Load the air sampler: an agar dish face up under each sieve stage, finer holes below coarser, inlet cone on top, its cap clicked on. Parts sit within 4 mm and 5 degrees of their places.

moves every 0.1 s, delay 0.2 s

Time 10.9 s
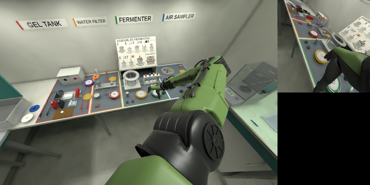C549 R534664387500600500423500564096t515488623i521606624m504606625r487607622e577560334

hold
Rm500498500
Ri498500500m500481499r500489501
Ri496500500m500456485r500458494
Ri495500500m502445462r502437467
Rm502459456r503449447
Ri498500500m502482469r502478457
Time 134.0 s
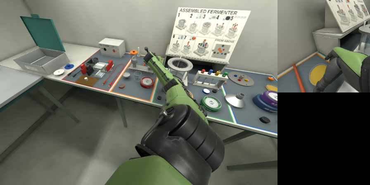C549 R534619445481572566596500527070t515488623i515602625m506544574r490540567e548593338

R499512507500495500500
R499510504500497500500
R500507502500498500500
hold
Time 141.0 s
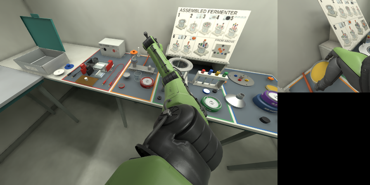C549 R532592447482572567596498528057t515497624i515594626m506545563r490543556e544584343

R496475493
R497487496
R499495499500500500500t501510502r500501499
hold
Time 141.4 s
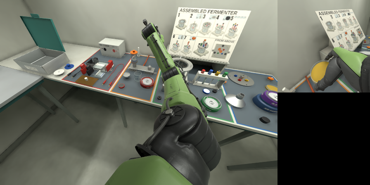C549 R530576443481572566596499528057t515497624i515594626m506545563r490543556e544579345

hold
hold
hold
B496500505
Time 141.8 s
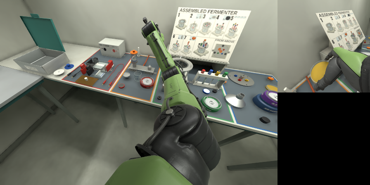C549 R530575442481572566596499528058t515497625i515594626m506545563r490544555e543579346

B484500518
R499500499 B468499536
B454498551
R500497496501500500500 B447497558
B447497556
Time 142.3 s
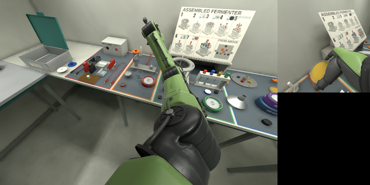C549 R530576442481573566596499528057t515497625i515594626m506545563r490544555e544579344

B456498547
B470499532
R499501502 B486500514
R499501502 B492500497
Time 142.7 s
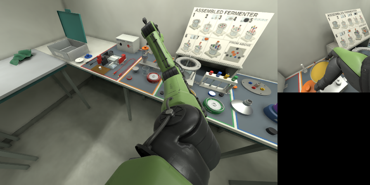C549 R529575442481572567596499529057t515497625i515594626m506545563r490544555e543579346

B488500484
B476500474
R505497497 B465501465
R505496497 B455502456
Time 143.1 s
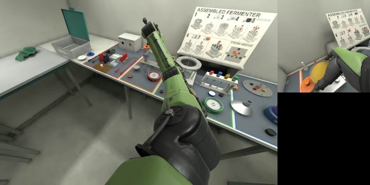C549 R530576442481572566596499528058t515497625i515594626m506545563r490544555e545579344

B447502449
B440503444
R500499499 B436503439
B432504434
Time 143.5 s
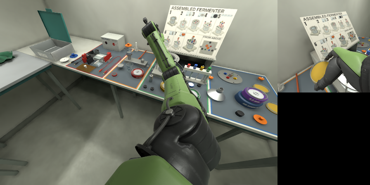C549 R530575442482572566596499528058t515497625i515594626m506545563r490544555e544579345

R501498498 B431504434
B431504433
B433504436
R499500499500500500500 B435504438
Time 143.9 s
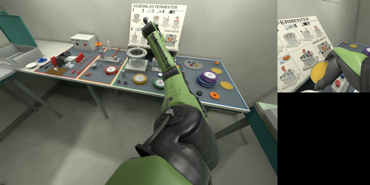C549 R530575442481572566596499528058t515497625i515594626m506545563r490544555e543579345

B440503443
B447503450
B455502458
R496500500 B464502466
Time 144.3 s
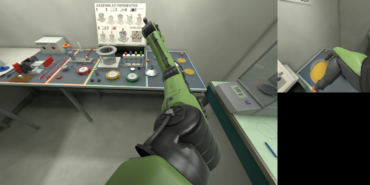C549 R530575442481572567596499528058t515497625i515594626m506545563r490544555e543579346

B474501476
B485501486
R497501501
hold
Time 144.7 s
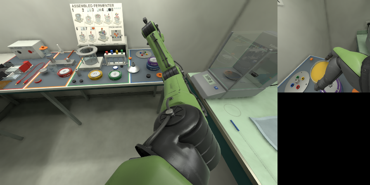C549 R530575442481572567596499528058t515497625i515594626m506545563r490544555e543579346

hold
hold
hold
R500499499
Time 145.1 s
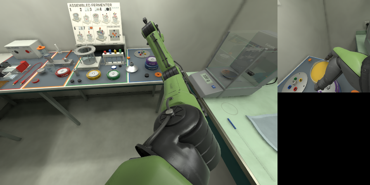C549 R530576442481572566596499528058t515497625i515594626m506545563r490544555e544579345

hold
hold
hold
R500513500500501500500
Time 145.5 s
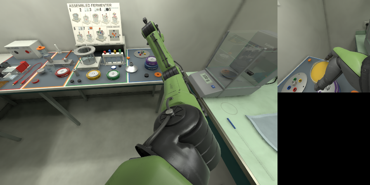C549 R530575442481572566596499528058t515497625i515594626m506545563r490544555e544579345

R499527501
R499537502500501499500
R500538501500501500500
R500536500
